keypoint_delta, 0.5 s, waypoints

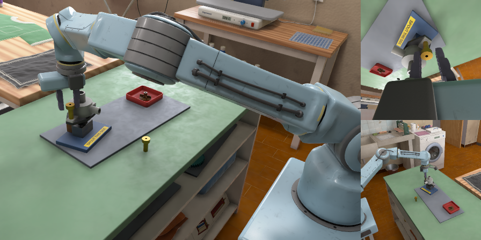R -236 450 789, 0 100 0, -87 0 -49, 28. Base. Camera 586, 4 52 85, 100 -9 0

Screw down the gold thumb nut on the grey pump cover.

R493500508467501522531501476 B500500500
